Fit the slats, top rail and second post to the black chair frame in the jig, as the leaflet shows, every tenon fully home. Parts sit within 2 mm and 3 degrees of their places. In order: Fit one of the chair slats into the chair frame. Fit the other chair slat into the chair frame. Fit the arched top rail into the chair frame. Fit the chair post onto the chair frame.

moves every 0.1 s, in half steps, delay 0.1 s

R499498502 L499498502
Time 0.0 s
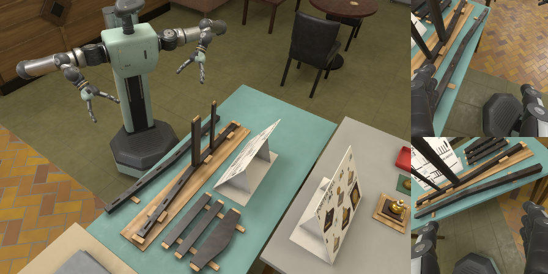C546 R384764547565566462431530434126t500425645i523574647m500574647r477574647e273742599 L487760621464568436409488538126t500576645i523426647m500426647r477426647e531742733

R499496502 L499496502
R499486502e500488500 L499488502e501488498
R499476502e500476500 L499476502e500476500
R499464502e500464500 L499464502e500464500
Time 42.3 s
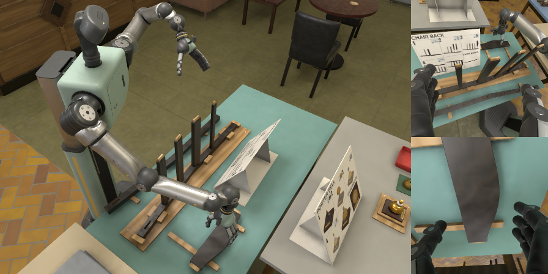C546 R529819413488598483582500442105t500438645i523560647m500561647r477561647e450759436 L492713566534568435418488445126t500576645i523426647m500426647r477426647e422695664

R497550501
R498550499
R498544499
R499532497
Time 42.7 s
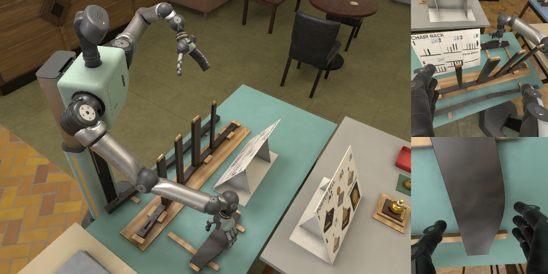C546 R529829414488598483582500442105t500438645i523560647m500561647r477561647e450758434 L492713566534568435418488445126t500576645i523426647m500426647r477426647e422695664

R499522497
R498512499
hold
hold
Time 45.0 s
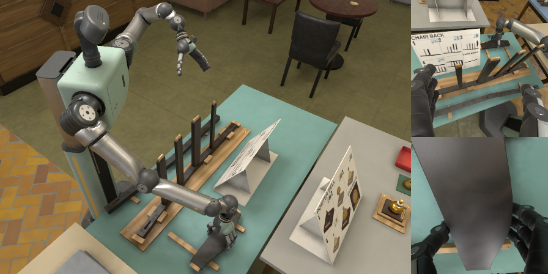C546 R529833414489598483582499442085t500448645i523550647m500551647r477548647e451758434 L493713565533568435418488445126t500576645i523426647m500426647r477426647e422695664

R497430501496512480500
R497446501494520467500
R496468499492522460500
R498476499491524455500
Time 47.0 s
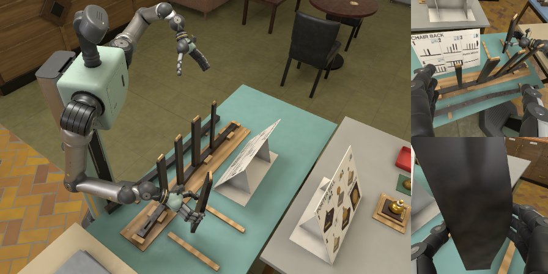C546 R504790426592539495500488401085t500448645i523550647m500551647r477548647e367784453 L492713566534568435418488445126t500576645i523426647m500426647r477426647e423695664

R476476511515504478500
R481482507512502483500
R489488503507500490500
R494496500
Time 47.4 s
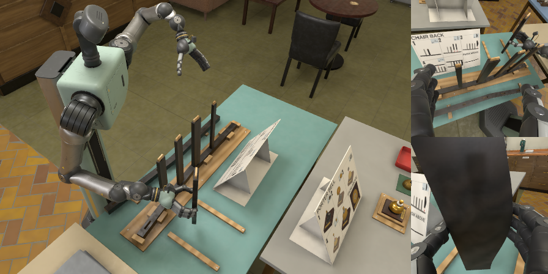C546 R498784428597522496496500400085t500448645i523550647m500551647r477548647e360782461 L492713566534568435418488445126t500576645i523426647m500426647r477426647e423695664

hold
hold
hold
B499503495
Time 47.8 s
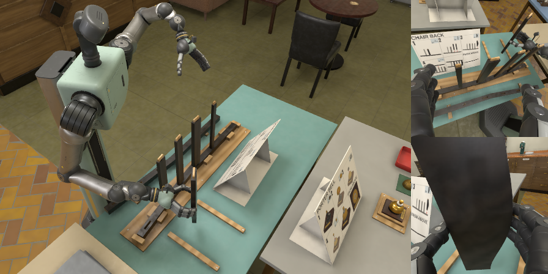C546 R498784428598521496496501400085t500448645i523550647m500551647r477548647e359782462 L492713566534568435418488445126t500576645i523426647m500426647r477426647e423695664

B497509483
B494517467
B491525453
B489531442
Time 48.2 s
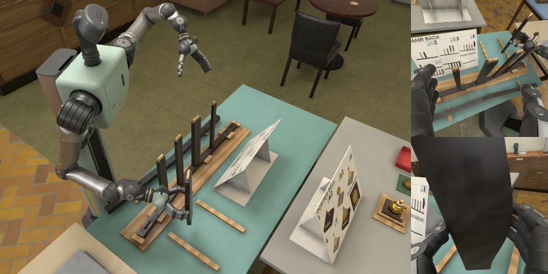C546 R490784425597521490489502401085t500448645i523550647m500551647r477548647e355782467 L494713562529568433414488450126t500576645i523426647m500426647r477426647e429695665

B489535434
B488538429
B488538430
B489535434
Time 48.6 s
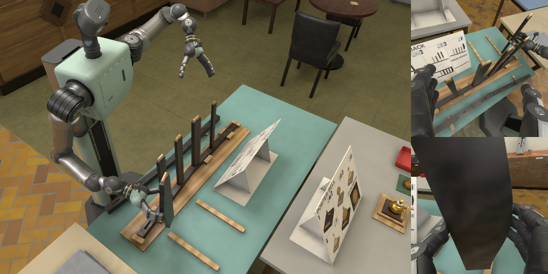C546 R466784422593521470469501405085t500448645i523550647m500551647r477548647e343782488 L498713556515568428406488469126t500576645i523426647m500426647r477426647e453695669

B490532440
B491526450
B493520462
B496511478
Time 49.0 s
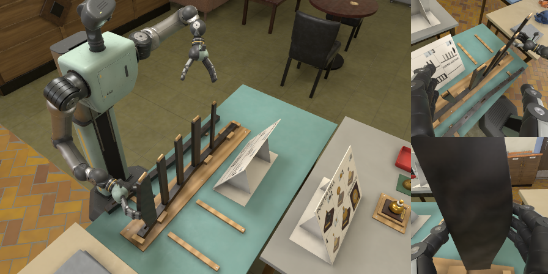C546 R446784423587521455454501411085t500448645i523550647m500551647r477548647e335782510 L500713549503568427402487485126t500576645i523426647m500426647r477426647e477696667

hold
hold
hold
hold
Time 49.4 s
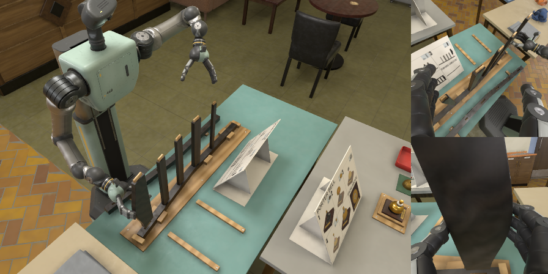C546 R443784422586521453452501412085t500448645i523550647m500551647r477548647e334782515 L500713547501568427402488487126t500576645i523426647m500426647r477426647e482696666

hold
hold
hold
hold
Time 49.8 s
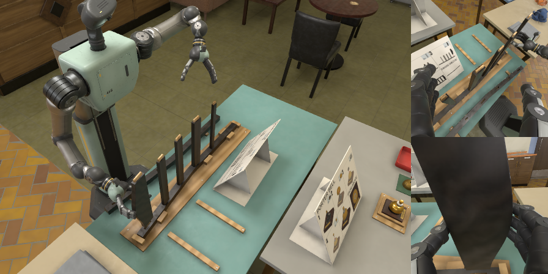C546 R443784423586521453452501412085t500448645i523550647m500551647r477548647e334782515 L500713548501568427402488487126t500576645i523426647m500426647r477426647e481695667

hold
R496500501
R495504503
R494508505
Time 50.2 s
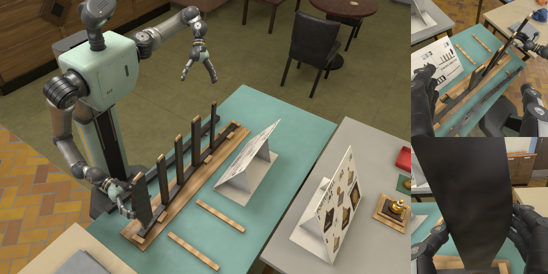C546 R443784423586521453452501412085t500448645i523550647m500551647r477548647e334782515 L500713548501568427402488487126t500576645i523426647m500426647r477426647e481695667

R494508505
R492508504502502501500
R493510502
R495508503
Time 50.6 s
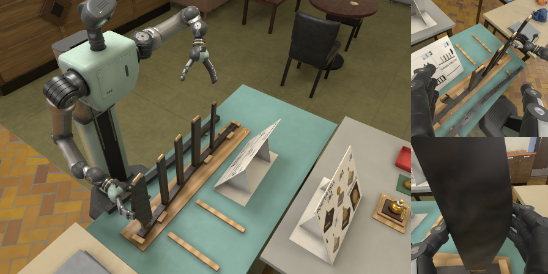C546 R442786424585522452451502413085t500448645i523550647m500551647r477548647e334781516 L500713548501568427402488487126t500576645i523426647m500426647r477426647e481695667

R497508503
R497508501
R496506501
R496504501500500500500
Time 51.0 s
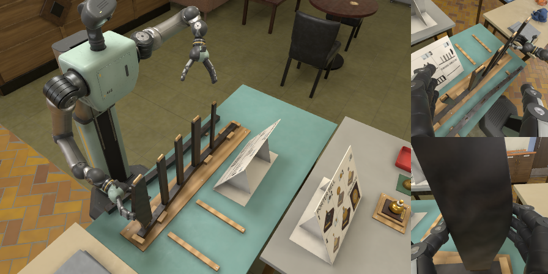C546 R442789424585522452451502413085t500448645i523550647m500551647r477548647e334781518 L500713548501568427402488487126t500576645i523426647m500426647r477426647e481695667

R498506499
R500508500
R500508500
R500510500
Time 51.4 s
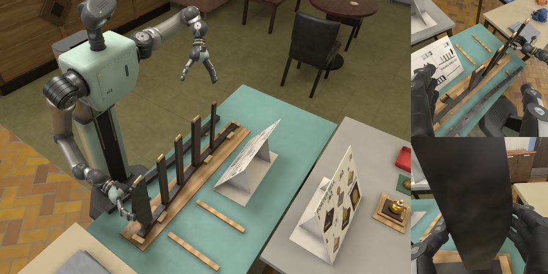C546 R442791424585522452451502413085t500448645i523550647m500551647r477548647e334781518 L500713548501568427402488487126t500576645i523426647m500426647r477426647e481695667

R498510499
R498510499
R496508499
R496508501
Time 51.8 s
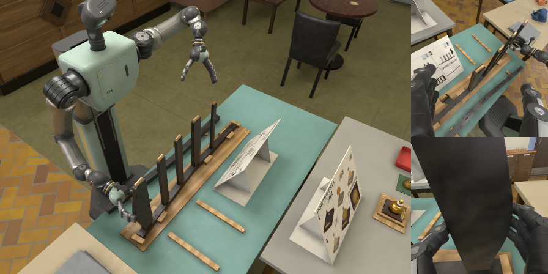C546 R443793424585522452451502413085t500448645i523550647m500551647r477548647e334781518 L500713548501568427402488487126t500576645i523426647m500426647r477426647e481695667

R496508501
R498508499
R498512499
R498514499
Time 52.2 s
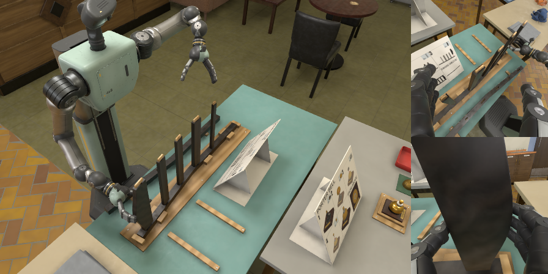C546 R443794424585521452451501413085t500448645i523550647m500551647r477548647e334781518 L500713548501568427402488487126t500576645i523426647m500426647r477426647e481695667

R498498499
R496498499502500501500
hold
hold
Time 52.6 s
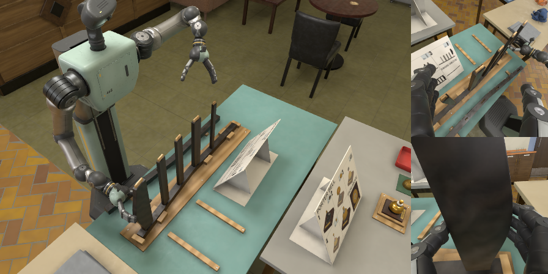C546 R443794424585521452451501413085t500448645i523550647m500551647r477548647e334781518 L500713548501568427402488487126t500576645i523426647m500426647r477426647e481696667

hold
hold
R498502499t500520499i500489500m500489500r500490499 L507512504500492515500t500497500i500503500m500503500r500503500
Rt500502500i500499500m500499500r500499500 L522526509498482533500t500493500i500507500m500507500r500507500
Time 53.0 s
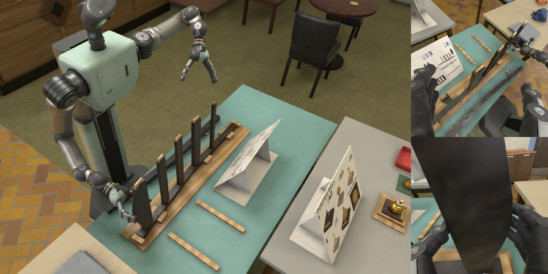C546 R442794424585521452451501413085t500448645i523550647m500551647r477548647e334781518 L500713548501568427402487487126t500576645i523426647m500426647r477426647e481695667

R498502499t500499500i500501500m500501500r500501500 L533540515500472548500t500490500i500510500m500510500r500510500
L540550519500466559500t500489500i500511500m500511500r500511500
Rt500500501i500501500m500501500r500501500 L548560521502462568500t500490500i500511500m500511500r500511500
Rt500500501i500501500m500501500r500501500 L550562522505460571500t500492500i500511500m500511500r500511500
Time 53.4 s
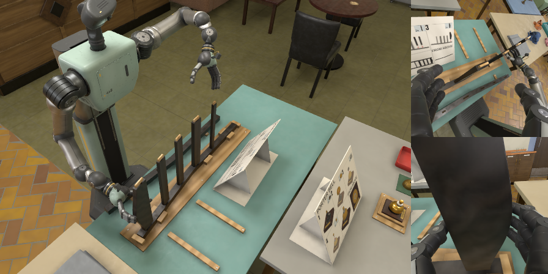C546 R443794424585521452451501413089t500445645i523552647m500552647r477550647e334781518 L508723552490566425419451467110t500565645i523438647m500438647r477438647e478695669

Rt500497500i500505500m500505500r500505500 L554566523508460574500t500494500i500511500m500511500r500511500
R496498501t500493499i500508500m500508500r500508500 L554566523510460574500t500494500i500511500m500511500r500511500
R487494507t500490499i500509500m500510500r500510500 L551568524512462575500t500494500i500511500m500511500r500511500
R475490513500500500500t500494500i500506500m500506500 L551568524515462574500t500492499i500511500m500511500r500511500
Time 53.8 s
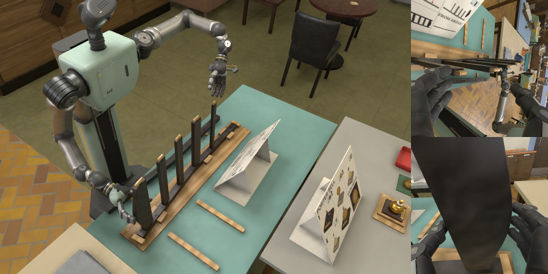C546 R442794424585522452451502413098t500441645i523557647m500557647r477555647e334781518 L520737557477561424471421446089t500558646i523451647m500451647r477451647e482698667

R458490520501496503500 L549570526517462574500t500492499i500511500m500511500r500511500
R444490524500492506500m500500499 L542570526519462573500t500491500i500505500m500505500r500505500
R435496521499480516500t500501500 L538572526519462573500t500490500i500505500m500505500r500505500
R433504515499470525500 L532570525520460571500t500490500
